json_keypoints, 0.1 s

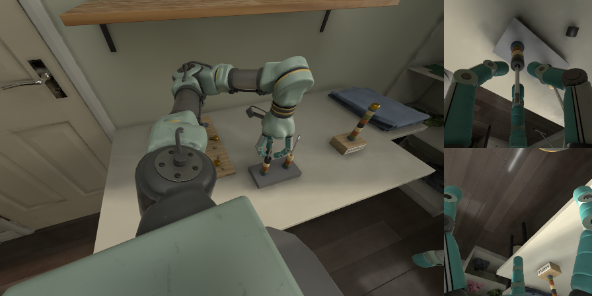R 451 -34 227, 0 0 -100, 0 100 0, 142, tips 0 -82 147, 71 41 147, -71 41 147. L 345 365 146, 0 0 -100, 46 89 0, 29, tips 0 23 146, 20 -11 147, -19 -11 147. Base. Head 67 46. Camera 56 77 550, 26 64 -72, 92 -38 0
{"right": {"points": [450.9, -33.8, 346.8, 450.6, -115.0, 226.9, 450.6, 47.1, 226.7], "thumb": [0.0, -81.8, 146.7], "index": [70.7, 40.8, 146.7], "middle": [-70.7, 40.8, 146.7]}, "left": {"points": [344.4, 364.9, 266.0, 355.7, 386.6, 146.0, 333.3, 343.0, 146.0], "thumb": [0.0, 22.6, 146.1], "index": [19.5, -11.2, 146.7], "middle": [-19.4, -11.2, 146.5]}, "base": [0.0, 0.0, 0.000], "head": [1.177, 0.799]}

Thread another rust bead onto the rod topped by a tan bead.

{"right": {"points": [450.6, -34.0, 346.9, 450.5, -115.1, 227.0, 450.4, 47.0, 226.9]}, "left": {"points": [341.3, 367.1, 328.5, 352.5, 389.0, 208.5, 330.0, 345.1, 208.6], "thumb": [0.0, 22.2, 146.1], "index": [19.7, -11.2, 146.6], "middle": [-18.9, -10.9, 146.4]}, "base": [0.0, 0.1, 0.000], "head": [1.175, 0.799]}
